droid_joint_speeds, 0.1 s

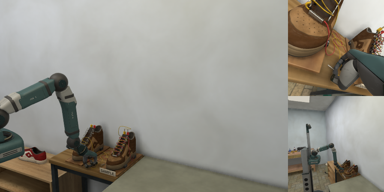R joints 9 63 113 -32 0, 554 -61 -4, 0 0 -100, 99 -15 0, 0, tips 18 39 107, 19 53 108, 6 43 70. Torso joints 750. Camera -510 -1370 876, 74 62 -25, 64 -77 0

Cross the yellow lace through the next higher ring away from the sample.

[-0.02, -0.44, 0.31, -0.01, -0.06, 1.00, 0.000, 0.000, 0.000, 0.000, 0.000, 0.000, 0.000, 0.000, 0.000, 0.001]
